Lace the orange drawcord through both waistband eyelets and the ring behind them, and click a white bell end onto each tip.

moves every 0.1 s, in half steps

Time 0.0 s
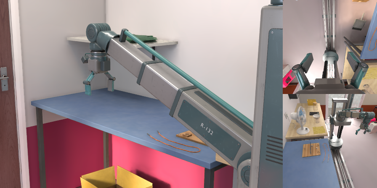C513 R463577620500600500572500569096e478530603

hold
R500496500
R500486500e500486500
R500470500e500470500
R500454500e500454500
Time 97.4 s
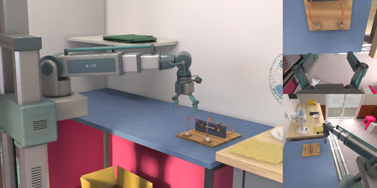C513 R552609677507600507569500427096e523554677

done
